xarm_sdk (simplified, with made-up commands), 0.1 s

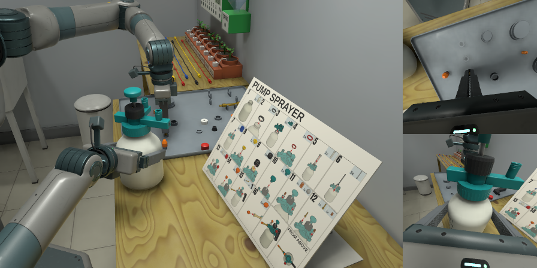R 456 189 93, 2 91 -42, 100 -2 0, 117. L 435 412 34, 0 0 -100, -40 92 0, 4. Base. Camera 836 -485 593, -25 82 -51, 96 29 0
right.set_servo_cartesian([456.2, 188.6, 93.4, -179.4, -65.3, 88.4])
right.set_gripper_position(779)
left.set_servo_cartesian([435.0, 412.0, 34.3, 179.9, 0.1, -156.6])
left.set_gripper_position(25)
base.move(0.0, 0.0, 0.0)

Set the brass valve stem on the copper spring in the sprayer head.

right.set_servo_cartesian([456.1, 188.8, 93.6, -179.0, -65.4, 88.0])
right.set_gripper_position(714)
left.set_servo_cartesian([435.1, 412.1, 40.1, 180.0, 0.0, -156.6])
left.set_gripper_position(3)
